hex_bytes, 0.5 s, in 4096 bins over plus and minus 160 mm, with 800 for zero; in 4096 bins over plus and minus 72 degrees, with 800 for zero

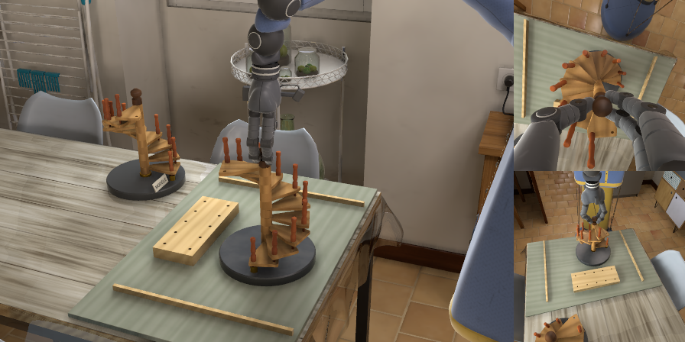R -4 689 1410, -4 100 -5, -22 -6 -97, 14, tips 0 -18 176, 15 19 178, -15 17 178. Base. Camera 1735, -1 46 89, 100 3 0

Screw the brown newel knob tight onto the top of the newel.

83481080381D7AED7AFFF800800800800800800800800800800800800
